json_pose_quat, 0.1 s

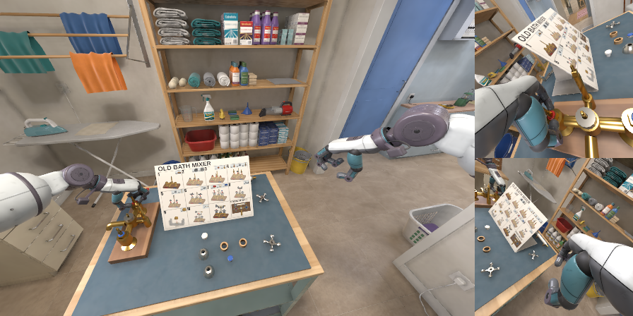R 476 -421 333, 0 2 -100, 90 44 1, 18, tips 24 31 133, 26 85 135, 9 55 92. L 667 358 105, 0 0 -100, -51 86 0, 12, tips 24 -33 133, 26 -77 135, 9 -54 93. Base. Camera 123 -16 708, 79 -15 -59, -18 -98 0
{"right": {"position": [0.476, -0.421, 0.333], "rotation": [0.003, -0.527, -0.850, -0.008], "gripper": 0.018, "thumb": [0.024, 0.031, 0.133], "index": [0.026, 0.085, 0.135], "middle": [0.009, 0.055, 0.092]}, "left": {"position": [0.667, 0.358, 0.105], "rotation": [0.001, 0.263, -0.965, 0.000], "gripper": 0.012, "thumb": [0.024, -0.033, 0.133], "index": [0.026, -0.077, 0.135], "middle": [0.009, -0.054, 0.093]}, "base": [0.000, 0.000, 0.000]}

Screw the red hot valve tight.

{"right": {"position": [0.476, -0.422, 0.333], "middle": [0.009, 0.055, 0.093]}, "left": {"rotation": [0.001, 0.242, -0.970, 0.000], "gripper": 0.000, "thumb": [0.025, -0.049, 0.127], "index": [0.028, -0.065, 0.128], "middle": [0.009, -0.053, 0.089]}}
